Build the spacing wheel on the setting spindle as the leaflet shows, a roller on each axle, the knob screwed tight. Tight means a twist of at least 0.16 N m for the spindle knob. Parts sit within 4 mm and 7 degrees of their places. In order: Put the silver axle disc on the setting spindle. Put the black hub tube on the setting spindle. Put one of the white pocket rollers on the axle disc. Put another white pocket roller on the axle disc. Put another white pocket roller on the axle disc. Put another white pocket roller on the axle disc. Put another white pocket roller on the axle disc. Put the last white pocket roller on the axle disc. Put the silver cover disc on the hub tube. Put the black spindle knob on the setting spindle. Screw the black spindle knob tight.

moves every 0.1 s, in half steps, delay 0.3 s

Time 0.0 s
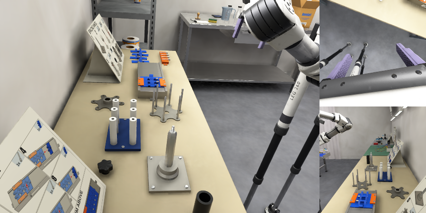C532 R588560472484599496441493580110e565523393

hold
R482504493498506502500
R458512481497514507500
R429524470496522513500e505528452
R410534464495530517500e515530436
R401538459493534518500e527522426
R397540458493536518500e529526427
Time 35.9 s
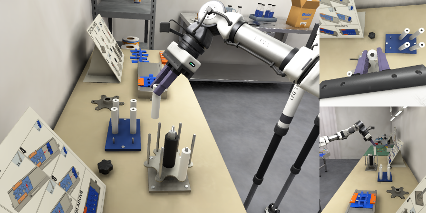C532 R508572383444581481467499595022e605549339

R581500463500494500500
R562528470500494498500
R534546484
R515546493
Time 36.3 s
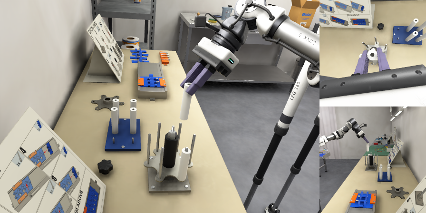C532 R524568376445580478463499593022e622549333

R504530499
R500512500
hold
hold
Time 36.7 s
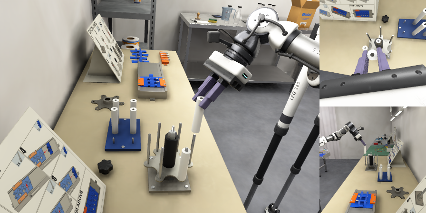C532 R529576374446581477461500592022e627553332

hold
R500506500
R500514500
R500522500
R500526500
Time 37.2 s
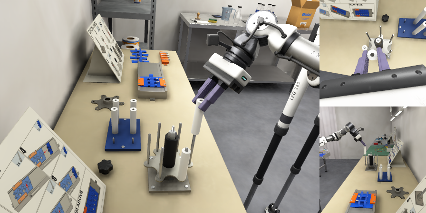C532 R529577374446581477461500592022e627554332

R500540500
R500556500
R500568500
R500572500
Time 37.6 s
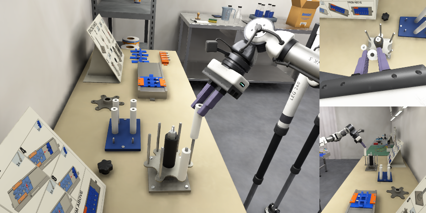C532 R529583374446581477461500592022e628557331

R500574500
R500570500
R500558500
R500544500
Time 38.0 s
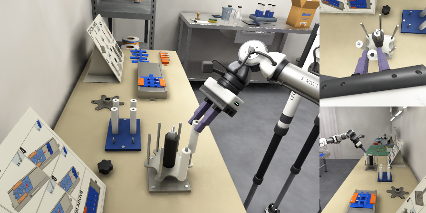C532 R529597374446581477461500592022e629564331

R502524500
hold
R500502500
hold
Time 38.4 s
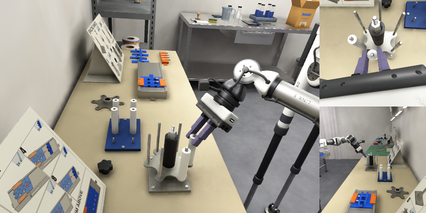C532 R529606374445581477461500592022e630569331

hold
R500502500502500500513
hold
hold
hold
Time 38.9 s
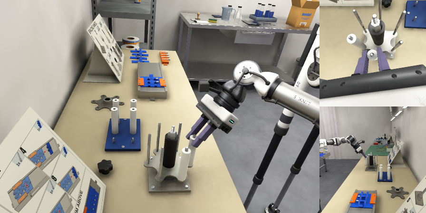C532 R529606374445581477461500592022e630569331

hold
hold
R500486500
R498460500
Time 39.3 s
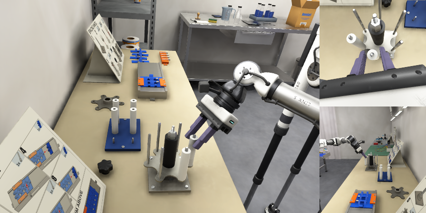C532 R529606374445581478461499592035e630570331

R484440515500504500500
R464434535498512500500
R441452556500520500503
R427480568500526500500
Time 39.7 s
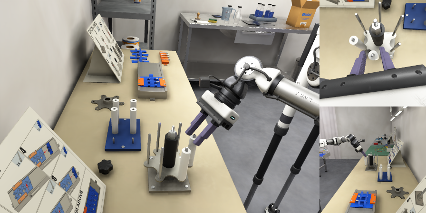C532 R527598376445581479463499593035e629566331

R420502576500528500500
R421512578500528502500
R421512578500528502500
R421512578500528502500
